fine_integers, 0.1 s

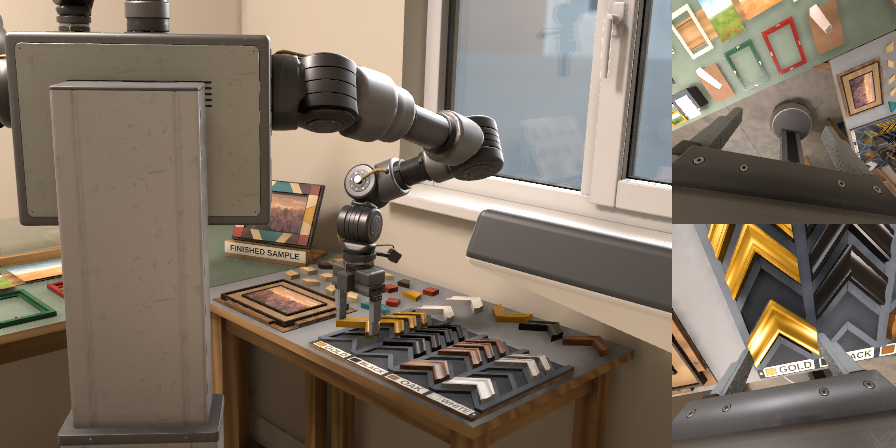R 367 -351 45, -1 0 -100, -80 -60 0, 87. L 588 236 497, 0 0 -100, 0 -100 0, 110. Base. Camera -1146 -184 619, 97 -8 -23, -8 -100 2
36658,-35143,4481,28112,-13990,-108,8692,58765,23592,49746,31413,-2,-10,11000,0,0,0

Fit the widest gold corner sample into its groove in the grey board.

36142,-33531,3846,28143,-13974,-174,7731,58765,23540,49801,31413,-1,-4,11000,-29,-2,-5
